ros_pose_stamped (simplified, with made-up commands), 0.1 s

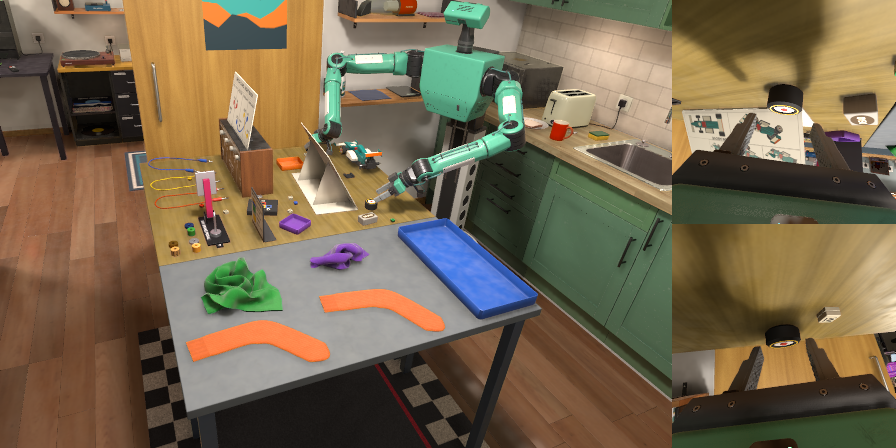R 560 -484 34, -9 -76 -65, 99 -13 1, 56. L 770 129 63, 42 -63 -65, 84 54 2, 71. Base. Camera 2180 1169 954, -64 -57 -51, -69 72 6
right_pose: {position: {x: 0.5605, y: -0.4843, z: 0.0340}, orientation: {x: 0.682, y: 0.599, z: -0.314, w: 0.280}}
right_gripper: {position: 0.0558}
left_pose: {position: {x: 0.7698, y: 0.1288, z: 0.0629}, orientation: {x: 0.436, y: 0.796, z: -0.194, w: 0.373}}
left_gripper: {position: 0.0709}
base: {forward: 0.0000, left: 0.0000, turn_left: 0.000}

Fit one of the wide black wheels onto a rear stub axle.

right_pose: {position: {x: 0.5603, y: -0.4904, z: 0.0237}, orientation: {x: 0.681, y: 0.599, z: -0.313, w: 0.281}}
right_gripper: {position: 0.0564}
left_pose: {position: {x: 0.7703, y: 0.1292, z: 0.0636}, orientation: {x: 0.436, y: 0.796, z: -0.194, w: 0.373}}
base: {forward: -0.0002, left: 0.0000, turn_left: 0.000}
